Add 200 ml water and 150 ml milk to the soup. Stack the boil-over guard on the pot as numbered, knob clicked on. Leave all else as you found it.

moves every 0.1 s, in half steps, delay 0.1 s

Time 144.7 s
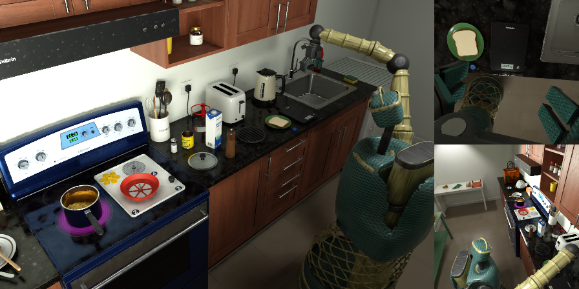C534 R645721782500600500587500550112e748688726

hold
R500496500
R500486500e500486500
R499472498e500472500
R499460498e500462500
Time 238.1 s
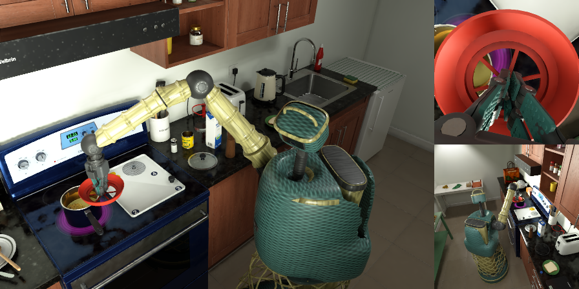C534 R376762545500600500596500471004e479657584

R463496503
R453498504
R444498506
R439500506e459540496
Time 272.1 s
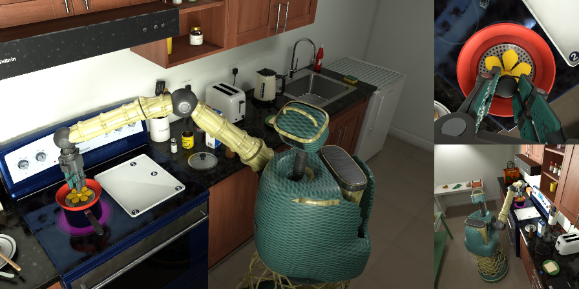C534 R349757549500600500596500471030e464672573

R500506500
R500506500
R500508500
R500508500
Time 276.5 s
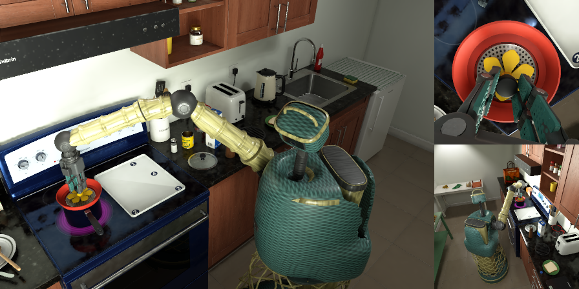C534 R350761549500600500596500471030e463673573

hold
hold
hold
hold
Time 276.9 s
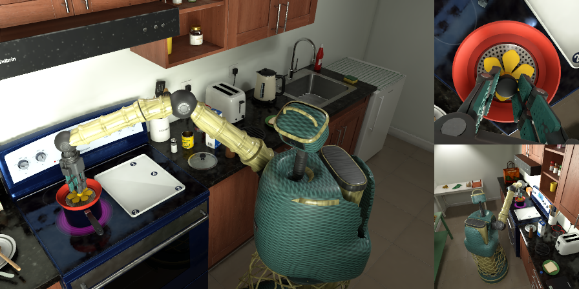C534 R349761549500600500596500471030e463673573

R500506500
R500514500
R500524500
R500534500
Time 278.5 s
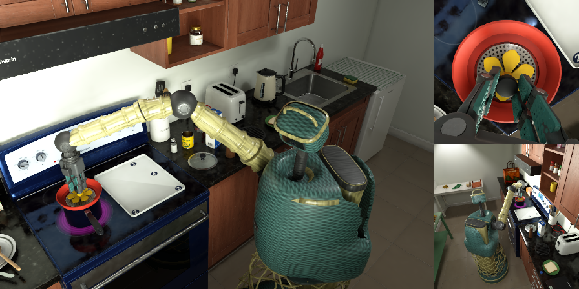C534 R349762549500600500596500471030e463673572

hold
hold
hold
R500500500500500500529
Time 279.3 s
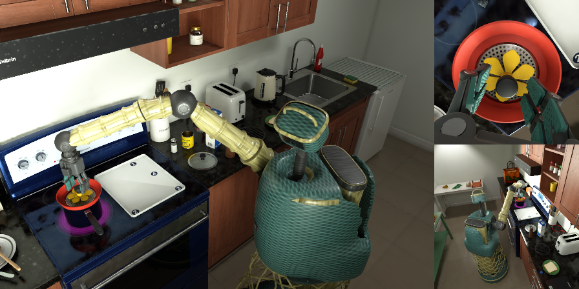C534 R349762549500600500596500471059e463673572

hold
R502498499
R502496499
R500490500
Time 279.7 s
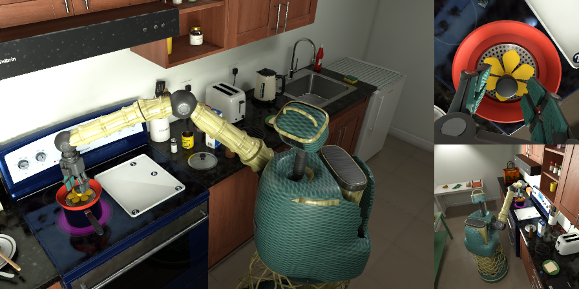C534 R349761549500600500596500471059e463673572

R500480500
R503472497
R506462492
R515458484
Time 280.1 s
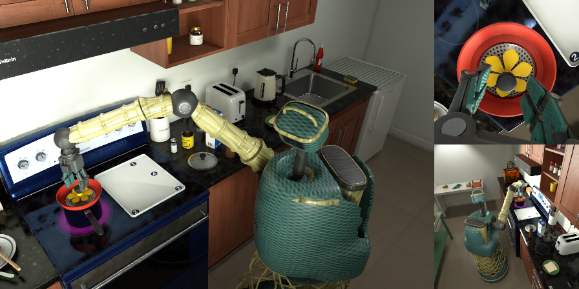C534 R350757549500600500596500471059e464672572

R528456471
R535456461
R540456457
R538458459
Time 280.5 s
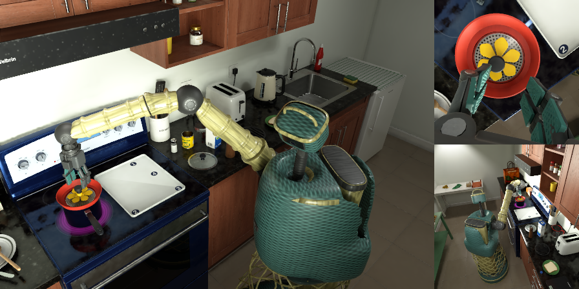C534 R356747542500600500596500471059e469666569

R534464466e526476491
R528468471e522482494
R522476476
R517480480
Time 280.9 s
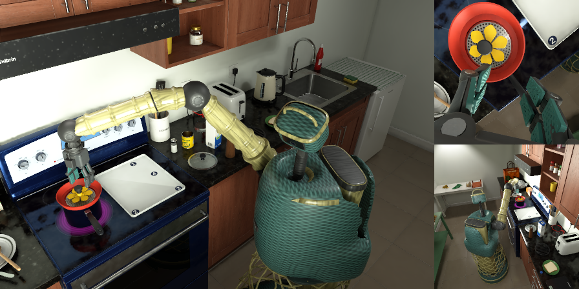C534 R362739535500600500596500471059e476660566

R512488487
R508494493
hold
R500498500
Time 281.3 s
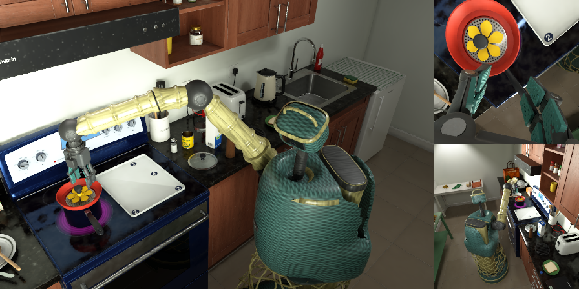C534 R365737532500600500596500471059e478659565

hold
hold
hold
hold
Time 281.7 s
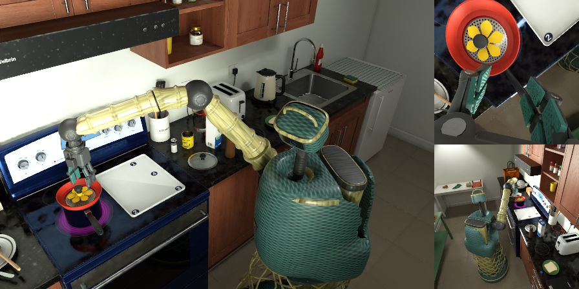C534 R365737532500600500596500471059e478659565

hold
hold
hold
hold
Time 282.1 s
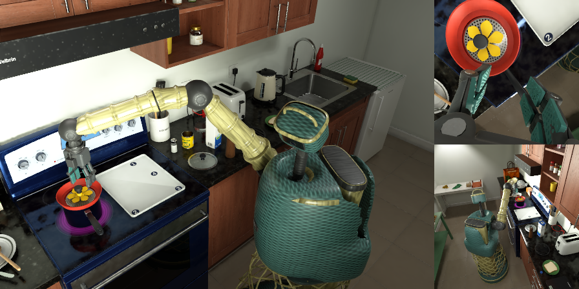C534 R364737532500600500596500471059e478659565

hold
hold
hold
hold
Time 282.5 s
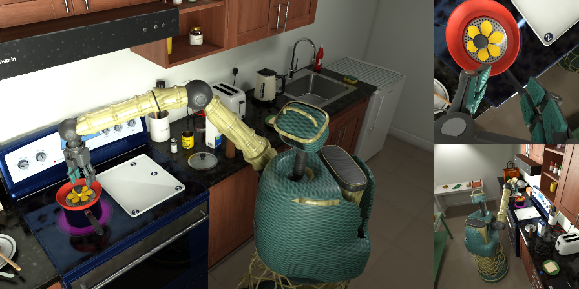C534 R364737532500600500596500471059e478659565

hold
hold
hold
hold
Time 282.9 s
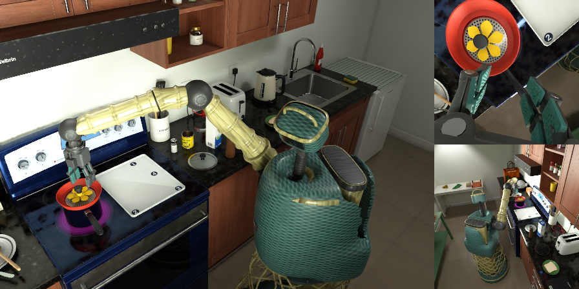C534 R364737532500600500596500471059e478659565

done
